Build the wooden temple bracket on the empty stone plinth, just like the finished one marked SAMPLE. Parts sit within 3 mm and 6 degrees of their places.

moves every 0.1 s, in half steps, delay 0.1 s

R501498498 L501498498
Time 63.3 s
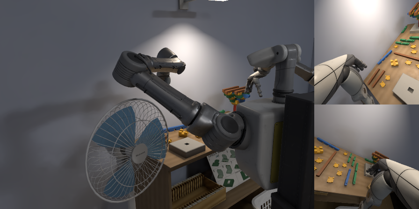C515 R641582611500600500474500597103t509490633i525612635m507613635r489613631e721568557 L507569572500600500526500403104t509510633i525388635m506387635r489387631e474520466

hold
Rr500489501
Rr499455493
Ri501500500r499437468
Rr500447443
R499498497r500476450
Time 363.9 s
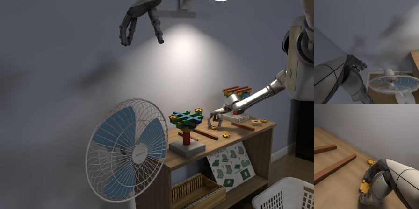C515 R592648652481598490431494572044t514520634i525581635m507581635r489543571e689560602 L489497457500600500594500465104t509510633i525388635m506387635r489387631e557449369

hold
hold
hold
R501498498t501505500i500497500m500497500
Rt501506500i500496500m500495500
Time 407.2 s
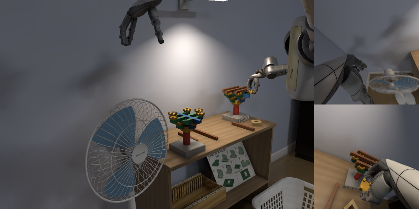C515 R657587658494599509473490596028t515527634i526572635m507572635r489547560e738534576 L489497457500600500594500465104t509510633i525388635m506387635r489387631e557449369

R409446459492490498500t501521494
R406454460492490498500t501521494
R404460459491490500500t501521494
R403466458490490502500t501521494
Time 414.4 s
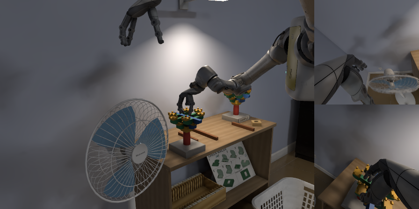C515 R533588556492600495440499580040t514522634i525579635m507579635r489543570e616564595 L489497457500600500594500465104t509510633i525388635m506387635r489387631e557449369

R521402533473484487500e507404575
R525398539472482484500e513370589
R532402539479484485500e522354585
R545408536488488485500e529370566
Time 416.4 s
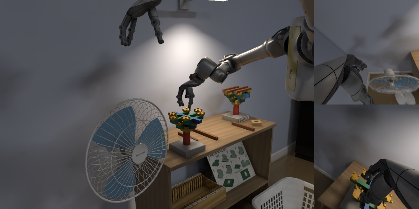C515 R532580556492600497440497580040t514523634i525579635m507579635r489543571e605536608 L489497457500600500594500465104t509510633i525388635m506387635r489387631e557449369

Re472404511
Re472400506
Re473402500
Re472402493
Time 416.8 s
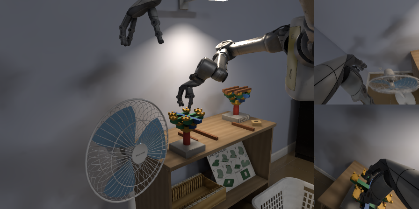C515 R532580556491600498440497580040t514523634i525579635m507579635r489543571e600517610 L489497457500600500594500465104t509510633i525388635m506387635r489387631e557449369

Re470406485 Le496506504
Re471408478
Re470412471
Re469414464
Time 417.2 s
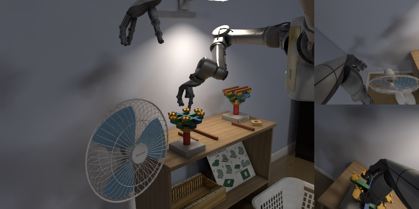C515 R532580556491600497440497580040t514523634i525579635m507579635r489543571e594497607 L489497457500600500594500465104t509510633i525388635m506387635r489387631e557449369

Re474430467
hold
hold
hold
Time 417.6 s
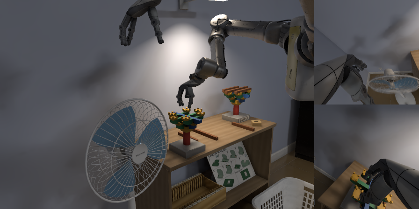C515 R532580556492600497440497580040t514523634i525579635m507579635r489543571e590483602 L489497456500600500594500465104t509510633i525388635m506387635r489387631e557449369

R501482507501496498500t500501500
R495466518501492498500t501505500i500497500m500496500
R486454538502484496500i500496500m500495500e538458519
R477450560504478497500t501504500e552454526
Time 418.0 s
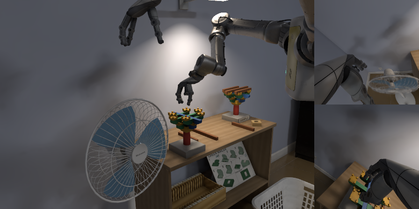C515 R531575558493600497437498578035t514525634i525577635m507577635r489543571e592481603 L488497457500600500594500465104t509510633i525388635m506387635r489387631e557449369

R468452580503476495500i500501500m500499500e559460530
R463458596503474495500t500507498i500498499m500497499r500500499e558470527
R460466601501474494500t500501500i500498500m500499500r500500501
R458470602498476495500t500503499i500499500m500498499r499500500
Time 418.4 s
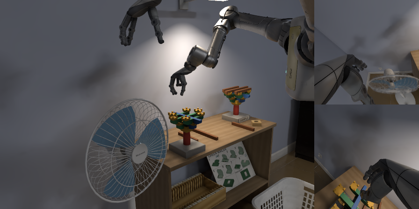C515 R524566576498600499424499565027t515531633i525575635m507573635r489543571e604472609 L489497457500600500594500465104t509510633i525388635m506387635r489387631e557449369

R459474603497476496500t500506499i500497500m500497499r500501497
R459480603496476498500t500498501i500500501m500501501r501500500e521492508
R461486604495478497500t499500500i500500501m500500501r500500501
R462490606494480499500t499495501m500502501
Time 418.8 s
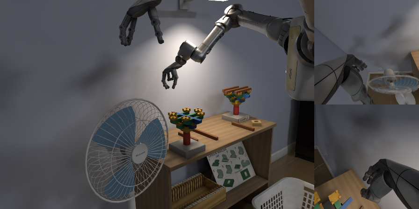C515 R515562598502600496414504550024t516532634i525573635m507572635r490544570e612469612 L489497457500600500594500465104t509510633i525388635m506387635r489387631e557449369

R473502607493480501500e496524507
R487514606493480501500e496534509
R517534596490480502500e508538515
R548548578491480504500t500499500e525536522
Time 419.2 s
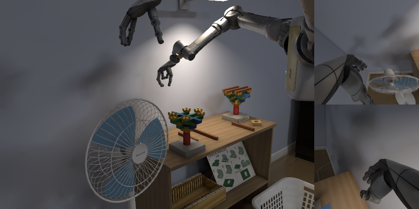C515 R510564620504599490407507536028t515529634i525574636m507573635r489544571e612471613 L489497457500600500594500465104t509510633i525388635m506387635r489387631e557449369

R576554554493480505500
R593558533494478504500
R598558518494478504500
R598558509495478506500
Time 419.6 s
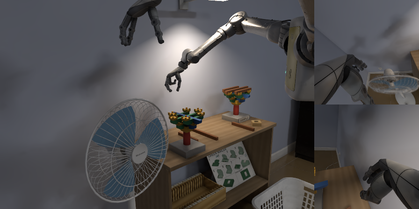C515 R525576630503599484402506521029t515528634i525574636m507573635r489544571e622478619 L489497457500600500594500465104t509510633i525388635m506387635r489387631e557449369

R596560506495476506500
R593564502497474505500
R589568500499472506500
R583574499502472505500
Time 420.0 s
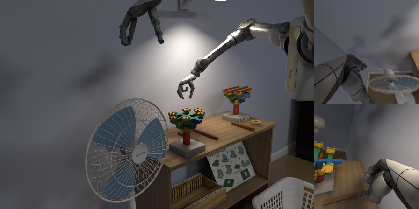C515 R545589632501598482400502503029t515528634i525574636m507573635r489544571e638488625 L489497457500600500594500465104t509510633i525388635m506387635r489387631e557449369

R577582498504470504500
R569588497506468505500e526570506
R558594496508466506500e513576500
R547598495511464505500
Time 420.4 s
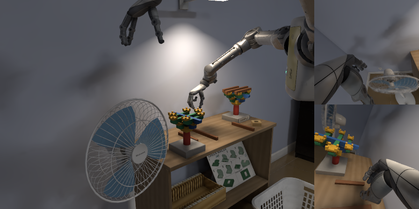C515 R561607632501599486402498481029t515528634i525574636m507573635r489544571e648501627 L489497457500600500594500465104t509510633i525388635m506387635r489387631e557449369

R538602495513464505500
R530600495514464503500
R521592495513468502500e478578487
R513580496511472501500e474572485
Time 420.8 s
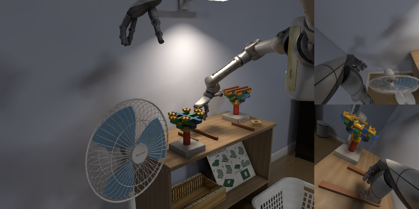C515 R568629632500600495410498456029t515528634i525574636m507573635r489544571e649518626 L489497457500600500594500465104t509510633i525388635m506387635r489387631e557449369

R506566496509478500500e472560484
R504550497506484501500e476548486
R501526498504492500500
hold
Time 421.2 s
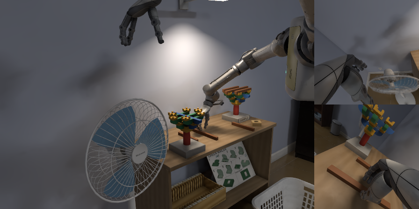C515 R569642632500600499417500444029t515528634i525574636m507573635r489544571e645531623 L489497457500600500594500465104t509510633i525388635m506387635r489387631e557449369

hold
hold
hold
hold
hold
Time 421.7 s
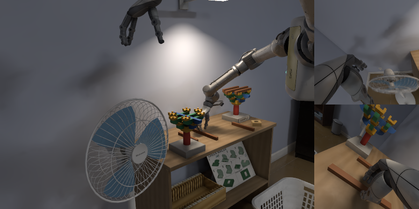C515 R569643632501600500418501443029t515528634i525574636m507573635r489544571e644531622 L489497457500600500594500465104t509510633i525388635m506387635r489387631e557449369

hold
R502496496
R500496496
hold
hold
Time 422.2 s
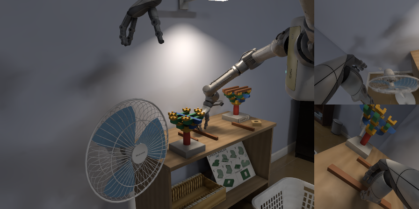C515 R569643632500600500417500444029t515528634i525574636m507573635r489544571e644531622 L489497457500600500594500465104t509510633i525388635m506387635r489387631e557449369

hold
R501504498499498502500
R499514497
R500524496
R502530496
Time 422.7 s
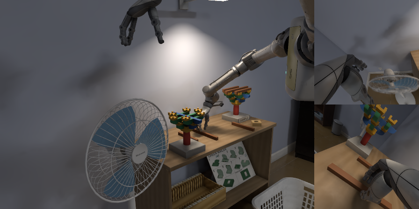C515 R568644632500600500418500443029t515528634i525574636m507573635r489544571e644533622 L489497457500600500594500465104t509510633i525388635m506387635r489387631e557449369

R501524498
R501514498
hold
R502498496
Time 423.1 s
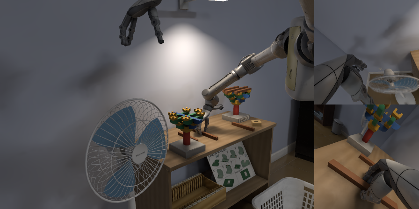C515 R568649632500600500418500443029t515528634i525574636m507573635r489544571e642538620 L489497457500600500594500465104t509510633i525388635m506387635r489387631e557449369

hold
hold
Rt500501500i500497500m500498500
Rt501505500i500494500m500495500
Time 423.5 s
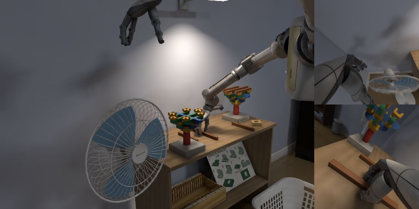C515 R568650632500600500418500443029t515528634i525574636m507573635r489544571e642538620 L489497457500600500594500465104t509510633i525388635m506387635r489387631e557449369

Ri500494499
Ri500493499m500495500
Rt501503500i500494500m500495500
Rt501503500m500495500
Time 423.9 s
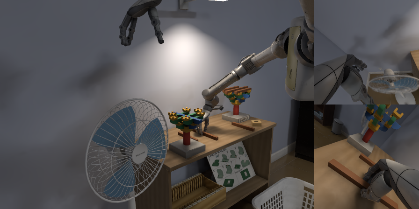C515 R568650632500600500418500443017t516533634i525566635m507567635r489544571e642538620 L489497457500600500594500465104t509510633i525388635m506387635r489387631e557449369

Rt500499500i500501500m500495500
Rt500503499i500497499m500498499
Rt501512497i499493498m500496498r500500498
Rt502521494i498490497m500493496r500500497
R501496498t502522492i498490496m499491495r500500497
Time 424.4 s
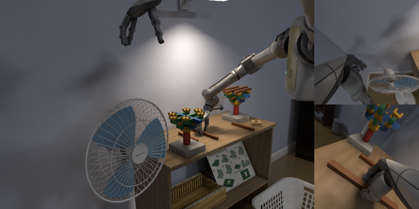C515 R568650632500600500418500443014t516533634i526563635m507564635r489544571e642538620 L489497457500600500594500465104t509510633i525388635m506387635r489387631e557449369

R501484498t502522492i498489496m499490495r500500497
R501466498t502521493i498488496r500500497
R504438500494502504500t502521493m500490496r500500497
R509416500487502507500t502521493r500501497e529454517
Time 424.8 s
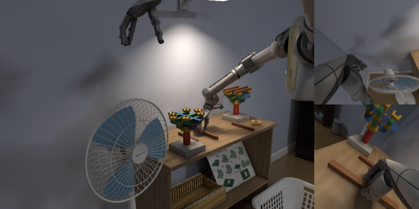C515 R568647632500600500418500443012t516535634i525563635m506564635r489544567e643536621 L489497457500600500594500465104t509510633i525388635m506387635r489387631e557449369

R514398503481504511500t502521493r500501497e541450516
R519388503478504513500t502521493r500501497e549454514
R525384504478502513500t502521493r500501497e561462508
R528384503480498512500t502521493e565468504
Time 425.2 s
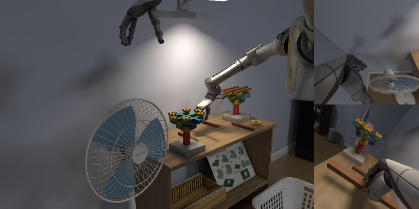C515 R570627632493599488417487446012t516534634i525563636m507563635r489545563e653525624 L489497457500600500594500465104t509510633i525388635m506387635r489387631e557449369

R531386500486498511500t502521493r500501498e562456502
R534386499492502507500t502521493r500501499e563444500
R536386496497514501500t502521493
R536388491500528496500t502521493
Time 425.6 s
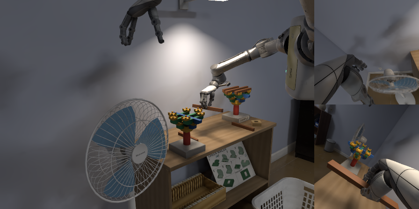C515 R576603633485597479418476448012t516534634i525563636m507563635r489546560e667514625 L489496457500600500594500465104t509510633i525388635m506387635r489387631e557448369

R533390483504536493500t502521493
R526396475504536491500t502521493
R508422466506530492500t502521493
R490450462506524492500t502521493
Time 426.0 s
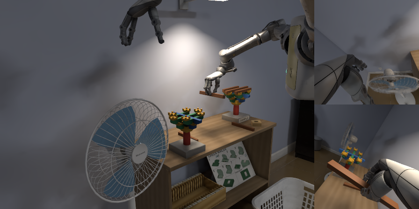C515 R583581630486598485407482468012t516534634i525563636m507563635r489546560e679487622 L489497457500600500594500465104t509510633i525388635m506387635r489387631e557449369

R480464459507522495500t502521493
R479472462507520495500t502521493
R476482463505516498500t502521493
R475492465505514498500t502521493
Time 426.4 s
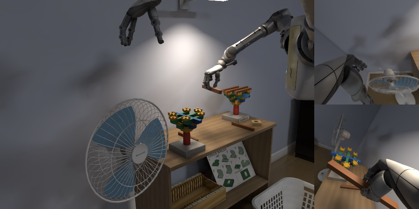C515 R580572623490599493402489483012t516534634i525563636m507563635r489546560e682477619 L488497457500600500594500465104t509510633i525388635m506387635r489387631e557448369

R475496465505514498500t502521493
R475496465505514498500t501521493
R467496459505520498500t501521493
R452492444508530497500t501521493e474568521
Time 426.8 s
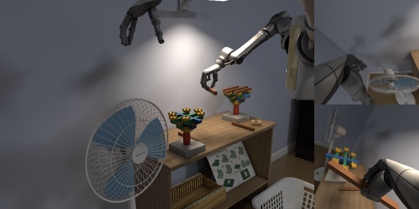C515 R574571616491600497401491492012t516534634i525563636m507563635r489546560e681481620 L489497457500600500594500465104t509510633i525388635m506387635r489387631e557448369

R440490436511536496500t501521493e453594526
R435492434508538497500t501521493e433612527
R438500435505540498500t501521493e416622520
R442506437505540498500t501521493e401624510
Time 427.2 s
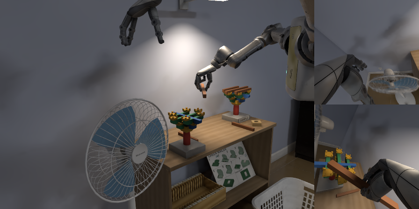C515 R563570604495600505401494516012t516534634i525563636m507563635r489546560e673499625 L489497457500600500594500465104t509510633i525388635m506387635r489387631e557449369

R448516438504540497500t501521493e391618499
R451520442501540498500t501521493e386602487
R452524444498540499500t501521493
R455528448496538498500t501521493
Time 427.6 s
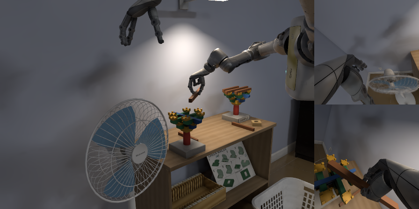C515 R551573592498600507410495544012t516534634i525563636m507563635r489546560e651523625 L489497457500600500594500465104t509510633i525388635m506387635r489387631e557449369

R458530450496538500500t501521493
R461532453494538499500t501521493
R466532461494536499500t501521493
R471532468496530500500t501521493
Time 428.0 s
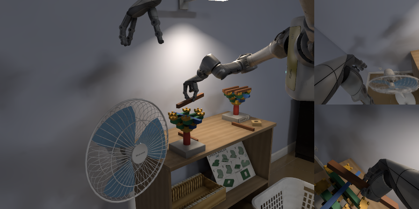C515 R542580581499600504427497568012t516534634i525563636m507563635r489546560e631539617 L489497457500600500594500465104t509510633i525388635m506387635r489387631e557449369

R478530473496522500500t501521493
R485526481497514501500t501521493
R493518487497508501500t501521493m499491496
R500508496t501521493
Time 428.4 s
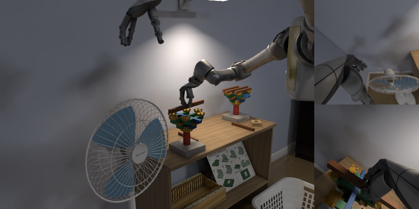C515 R536586576500600500440500580012t516534634i525563636m507563635r489546560e622548610 L489497457500600500594500465104t509510633i525388635m506387635r489387631e557449369

Rt501521493
Rt501521493
Rt501521493
Rt501521493
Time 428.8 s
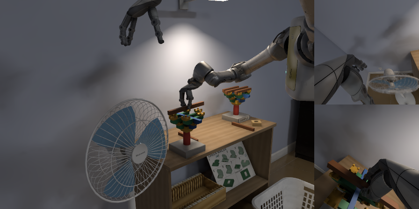C515 R536588575500600500441500581012t516534634i525563636m507563635r489546560e621549609 L489497457500600500594500465104t509510633i525388635m506387635r489387631e557449369

Rt501521493
Rt501521493
Rt501521493
Rt501521493
Rt501521493
R504498502t501521493
Rt501521493
Rt501521493
Rt501521493
Rt501521493
R503500499t501521493
R500504500501500503500t501521493
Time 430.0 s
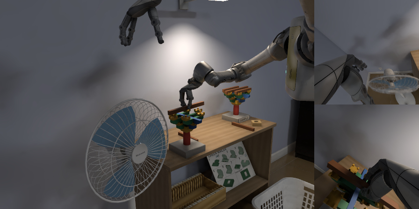C515 R536588575500600500441500581012t516534634i525563636m507563635r489546560e621549609 L489497457500600500594500465104t509510633i525388635m506387635r489387631e557449369

R499510502502498505500t501521493
R499514502t501521493e504500502
R502514501501500503500t500521493
R503510499t500521493
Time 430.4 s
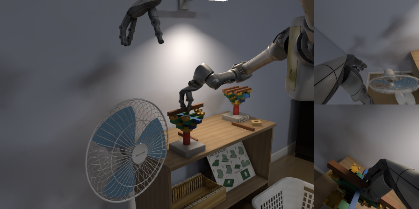C515 R535590576498600501440498580012t516534634i525563636m507563635r489546560e622549609 L489497457500600500594500465104t509510633i525388635m506387635r489387631e557449369

R503510499t500521493
R503508499t500521493
R503506499t500521493
R503504499500502500500t500521493
